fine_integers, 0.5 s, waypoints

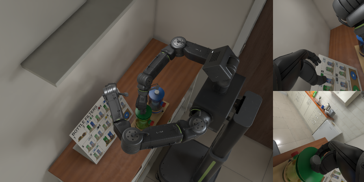R 393 133 231, 0 0 -100, -38 92 0, 23, tips 12 21 104, 19 57 105, 5 56 105, -8 36 47, -18 35 43. L 563 179 331, 0 -1 -100, -62 79 -1, 40, tips 12 -13 104, 20 -65 105, 6 -66 105, -9 -34 55, -18 -33 50. Base. Camera 21 826 1704, 28 -45 -85, -85 -53 0
39293,13251,23105,-6111,30794,50,2321,1246,2063,10444,1944,5709,10526,491,5578,10527,-836,3585,4719,-1830,3507,4292,56326,17870,33096,10237,-29684,123,3964,1206,-1323,10449,1984,-6524,10545,565,-6570,10542,-875,-3426,5512,-1778,-3310,4965,0,0,0

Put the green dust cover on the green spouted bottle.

39259,13261,21783,-6112,30783,43,2489,1240,1925,10454,1973,5863,10534,492,5692,10533,-853,3521,4698,-1799,3508,4284,56314,17903,33088,10238,-29684,111,3959,1213,-1321,10450,1980,-6450,10543,562,-6541,10537,-886,-3430,5422,-1788,-3310,4955,-7,4,2
